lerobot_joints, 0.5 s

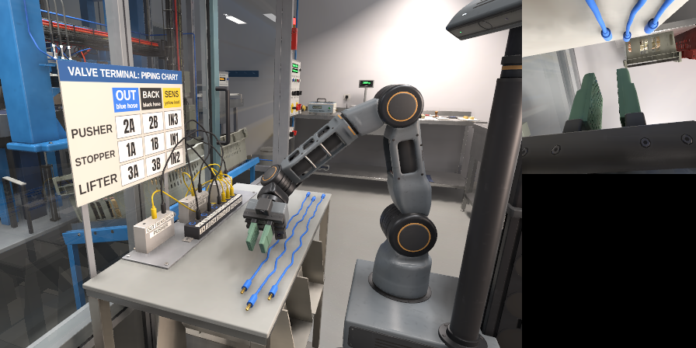R joints -14 5 128 73 61 55, 379 242 72, -3 85 -52, -100 -3 0, 19. Torso joints 297. Base. Camera 139 861 408, 34 -90 -26, -93 -36 1
{"j1.pos": -14.2, "j2.pos": 4.7, "j3.pos": 127.9, "j4.pos": 72.7, "j5.pos": 61.0, "j6.pos": 55.4, "grip.pos": 21, "t1.pos": 297.5, "forward.pos": 0.0, "left.pos": 0.0, "turn_left.pos": 0.0}

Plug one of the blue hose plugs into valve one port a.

{"j1.pos": -18.8, "j2.pos": 11.2, "j3.pos": 128.1, "j4.pos": 79.8, "j5.pos": 56.0, "j6.pos": 48.8, "grip.pos": 21, "t1.pos": 297.5, "forward.pos": 0.0, "left.pos": 0.0, "turn_left.pos": 0.0}
